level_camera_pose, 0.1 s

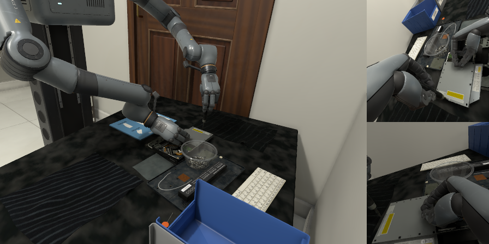R 36 427 749, 64 63 45, 58 -1 -82, 0, tips 17 43 122, 24 54 125, 6 44 71, -13 41 63. L 115 334 834, 2 100 2, -19 -2 98, 8, tips 16 -34 123, 25 -58 124, 6 -59 124, -14 -43 56. Base. Camera 960, 3 44 90, 100 -7 0
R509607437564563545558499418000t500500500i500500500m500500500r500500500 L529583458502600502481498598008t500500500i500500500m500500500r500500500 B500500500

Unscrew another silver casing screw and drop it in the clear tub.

Rt499501500i500498499 L528583457501600500518500598000t505465483i499518492m500519489
